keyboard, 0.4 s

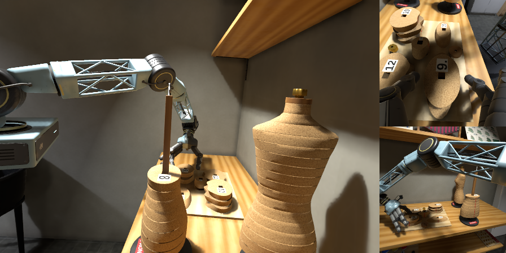R 3 382 1008, -3 70 -71, -100 -1 4, 107, tips 0 -67 176, 30 124 157, 0 63 178, -30 122 159. Camera 449, 1 17 98, 100 -7 0

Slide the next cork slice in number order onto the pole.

> f12 x25 thumb 0 9 0 middle 0 -11 0
